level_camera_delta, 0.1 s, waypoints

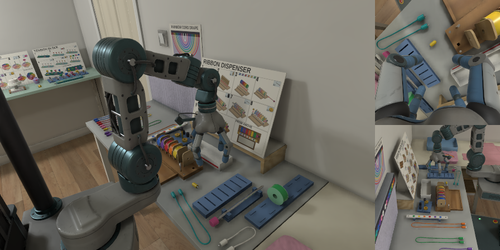R 35 490 707, 1 99 -11, 67 8 74, 97, tips 0 -58 157, 58 0 157, 0 58 157, -58 0 157. Base. Camera 605, -4 46 89, 100 9 0

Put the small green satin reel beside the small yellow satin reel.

R585506416501559499500t500501500i500500500m500500500r500500500 B500500500
